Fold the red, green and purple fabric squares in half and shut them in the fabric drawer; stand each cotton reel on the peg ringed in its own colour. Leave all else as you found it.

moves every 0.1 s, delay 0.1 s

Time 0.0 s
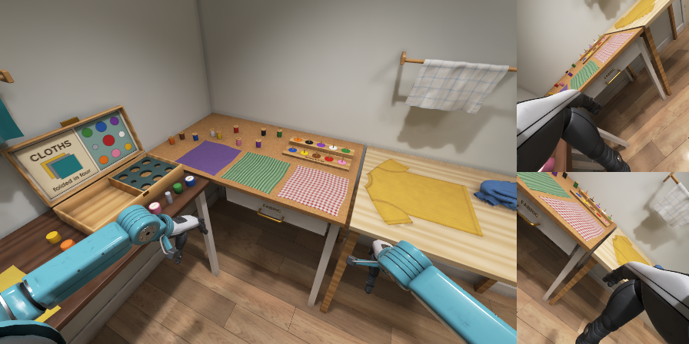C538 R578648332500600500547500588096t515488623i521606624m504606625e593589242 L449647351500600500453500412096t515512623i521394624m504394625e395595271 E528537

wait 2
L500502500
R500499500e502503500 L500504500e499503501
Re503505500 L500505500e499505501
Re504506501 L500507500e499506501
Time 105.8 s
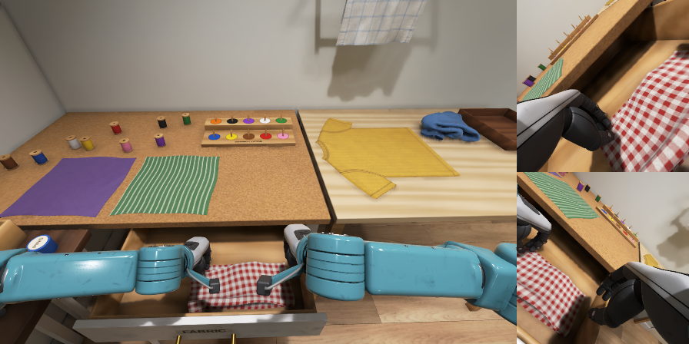C540 R518613309500600500496500600026t515526624i521567625m504567625e591578281 L465638317501600496495496400009t515465624i521441626m504441625e394571275 E500540

Li500495502m500499501
Li500495502
hold
L500500500i500495501
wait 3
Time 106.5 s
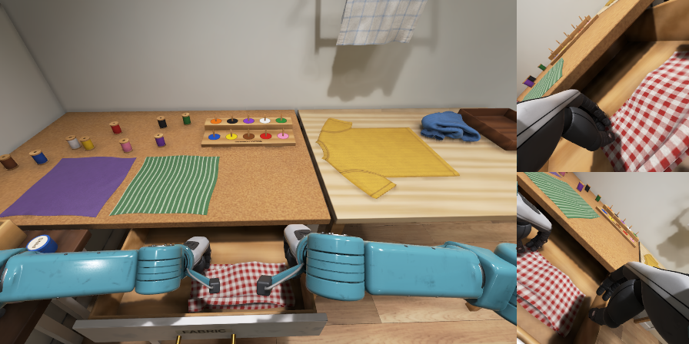C540 R518613309500600500496500600026t515526624i521567625m504567625e591578281 L465638317500600496495496400011t515466624i521438626m504440626e394571275 E500540

Li500499500
Lt500501500i500498500
R499499501 L500497500i501499499
R498497501 L500493500
R497494501500501500500 L500486501i500501500
R496492501 L500481500i500502500
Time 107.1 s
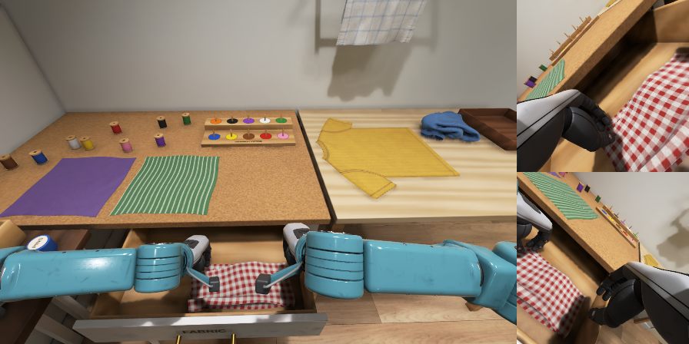C540 R517612309500600500496500600026t515526624i521567625m504567625e590577282 L465635317500600496495496400013t515466624i522438625m504440626e394570276 E500540

R496491502500502500500 L499478500
R495491503 L498478500
R493490505 L495475500
R491488507 L491470501501498500500e491482500
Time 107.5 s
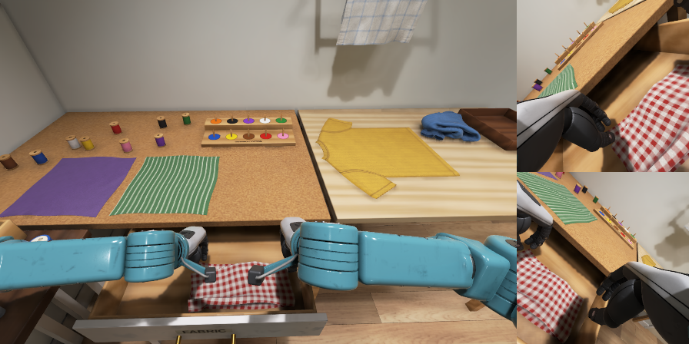C540 R515608310500600500498500600026t515526624i521567625m504567625e587576284 L464625317500600496495496400012t515466624i522439625m504440626e392565276 E500540

R489487509 L486468500501497500500
R488486510 L484467500501497500500
R488486511 L483466500501498501500
R488486510 L483466500502498501500
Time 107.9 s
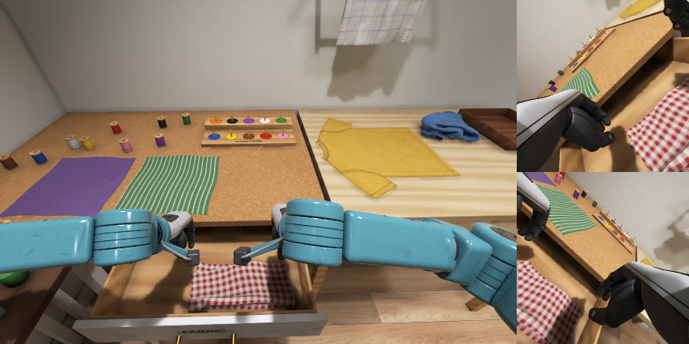C540 R510602314500600500498500600026t515526624i521567625m504567625e581573288 L457610317500600498499498400012t515466624i522439625m504440626e386557273 E500540

R490488509 L486472500502498500500
R493492506 L490480500501498500500
R496496503 L494489500
hold
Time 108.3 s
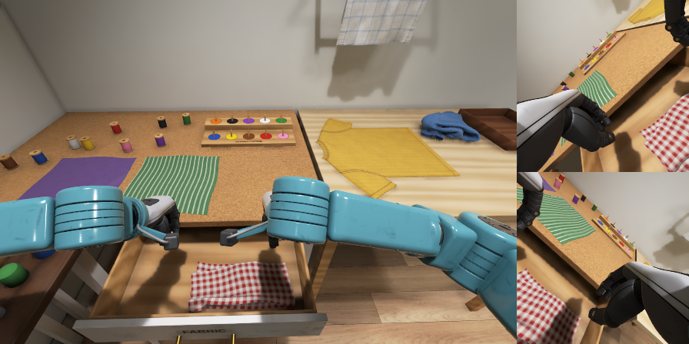C540 R507598317500600500498500600026t515526624i521567625m504567625e577571290 L453601317500600500502500400012t515466624i522439625m504440626e382553271 E500540

hold
hold
R499500509t500495500i500505500m500505500 L500499509t500504500i500496500m500495500
R497499519t500494500i500506500m500506500 L499498519t500510500i500491500m500490500e504495505
R495498530 L499497529t500513500i500488500m500487500e506494508
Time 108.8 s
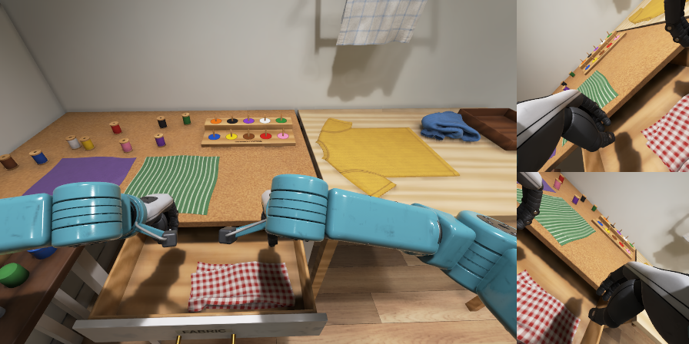C540 R506598320500600500498500600030t515524624i521569625m504570625e577570291 L453601320500600500502500400016t515468624i522438625m504438626e383552272 E500540

R494498537 L499497536
R494499540e490489507 L499496540
R494498541e489488507 L498496541
R494498541e486489506 L498496541
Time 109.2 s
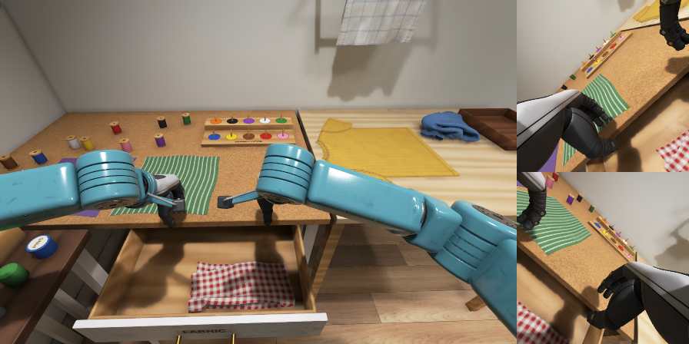C540 R504598335500600499498501600038t515521624i521573625m504573625e573566293 L452599335500600500501500400038t515479624i522427625m504427626e388551277 E500540

R494498541e484490506 L498496541
R494498541 L499496540
R494498541501500500500 L499496540
R494498542 L498496541
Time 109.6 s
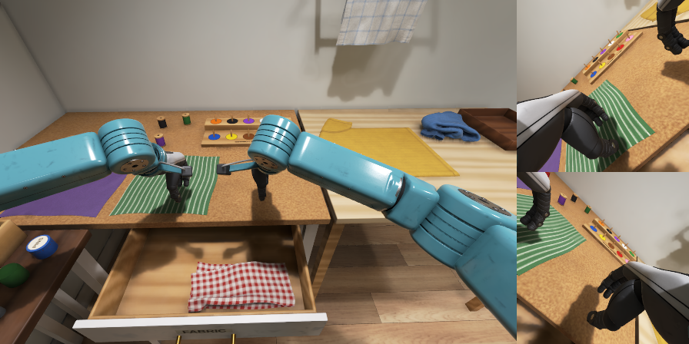C540 R501597353500600499498501600038t515521624i521573625m504573625e564561296 L451598353500600499501499400038t515480624i522427625m504427626e395550283 E500540

R493498540 L498496539
R494498532 L499497532
R496499523 L499498523e514496509
R498499513 L500499512
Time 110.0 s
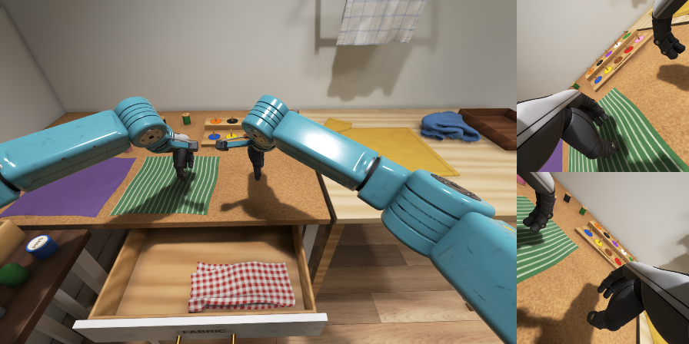C540 R499596368500600499498501600038t515521624i521573625m504573625e554557297 L451596368500600499501499400038t515480624i522427625m504426626e403549289 E500540

hold
R500500500
hold
B500501500
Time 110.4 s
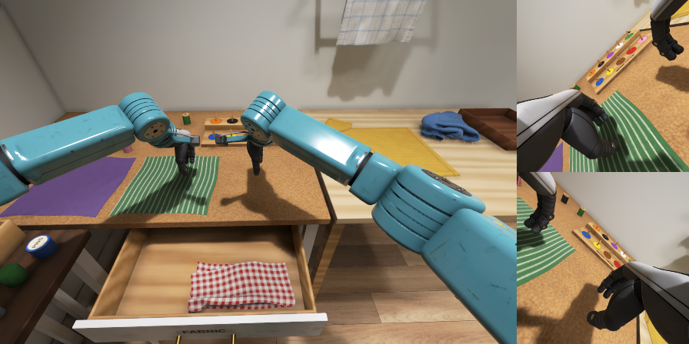C540 R498596370500600500498500600038t515521624i521573625m504573625e553556297 L451596370500600500501500400038t515480624i522427625m504426626e404549289 E500540

B500509500
B501522500
B501537500
B501548500
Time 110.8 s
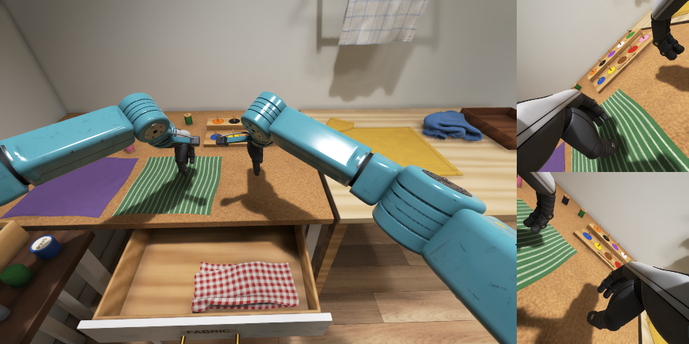C540 R498596370500600500498500600038t515521624i521573625m504573625e550556297 L451596370500600500502500400038t515480624i522427625m504426626e400549289 E500540

B502554500
B502555500
B502549500
B501539500
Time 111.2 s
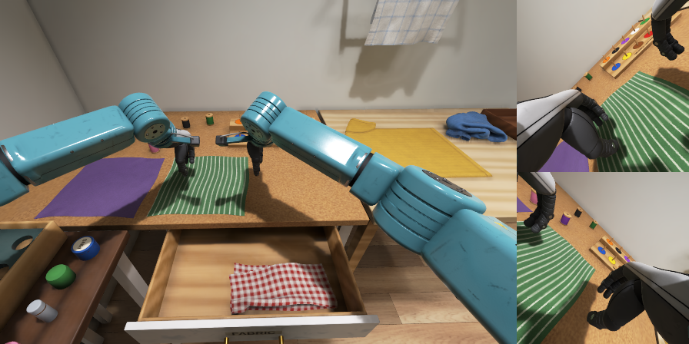C540 R498596370500600500498500600038t515521624i521573625m504573625e551556297 L451596370500600500502500400038t515480624i522427625m504426626e401549289 E500540

B500525500
B500510500
hold
hold
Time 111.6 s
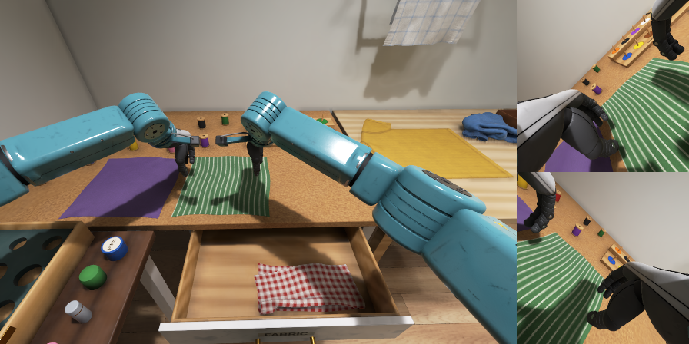C540 R498596370500600500498500600038t515521624i521573625m504573625e554556297 L451596370500600500501500400038t515480624i522427625m504426626e404549289 E500540

hold
hold
hold
hold
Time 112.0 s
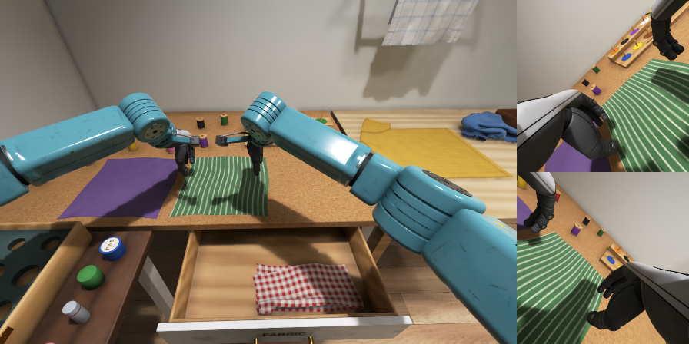C540 R498596370500600500498500600038t515521624i521573625m504573625e553556297 L451596370500600500501500400038t515480624i522427625m504426626e404549289 E500540

L504500492
L509501483
L514501472
L518502465
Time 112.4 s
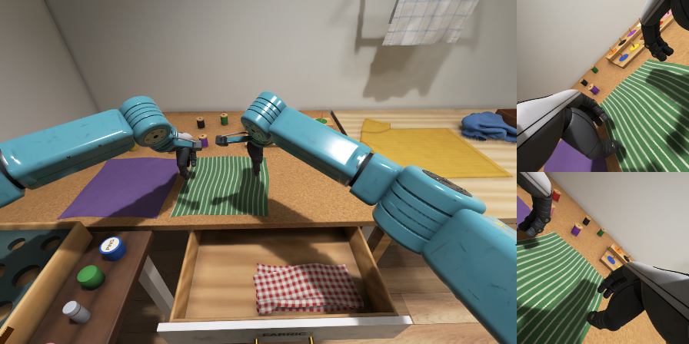C540 R498596370500600500498500600038t515521624i521573625m504573625e553556297 L454596363500600501501501400038t515480624i522427625m504426626e401549287 E500540

L520502462
L520502461e495500497
L520502462
L520502462
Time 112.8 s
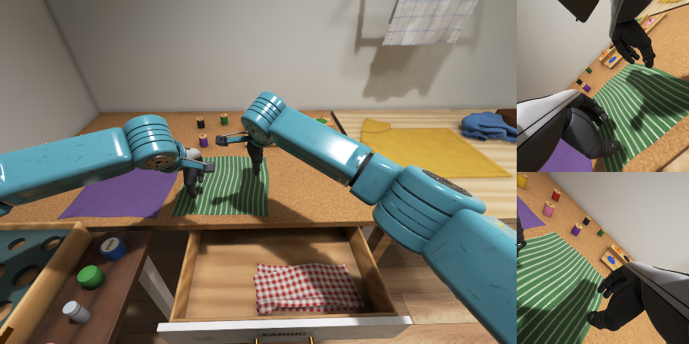C540 R498596370500600500498500600038t515521624i521573625m504573625e553556297 L463597347500600501502501400038t515480624i522427625m504426626e398550286 E500540

L520502462
L520502462
L522504463e509503505
L523507465e513504507
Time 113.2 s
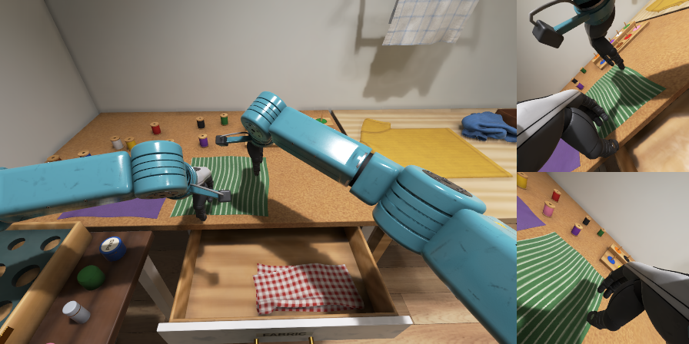C540 R498596370500600500498500600038t515521624i521573625m504573625e553556297 L472598330500600501502501400038t515480624i522427625m504426626e400552287 E500540

L525513471499502500500e516508508
L526519478498504500500
L526523486498506500500
L526525490498506500500
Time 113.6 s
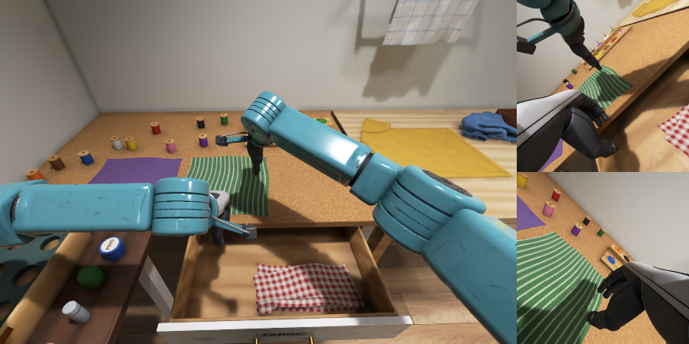C540 R498596370500600500498500600038t515521624i521573625m504573625e553556297 L483605320500600499496499400038t515480624i522427625m504426626e408557290 E500540

L526526492499506500500
L526526493499505500500
L526527493499505500500
L526527493499506500500e522513502
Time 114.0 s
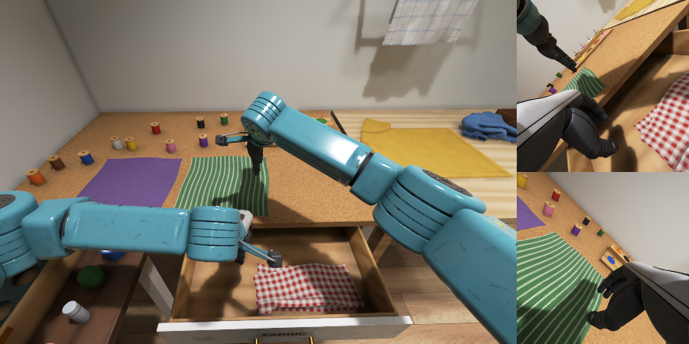C540 R498596370500600500498500600038t515521624i521573625m504573625e553556297 L494617317499600497489497401038t515480624i522427625m504426626e417564291 E500540

L523527493499506500500e520512501
L519526494499504500500e517512499
L512522496
L506517498500501499500
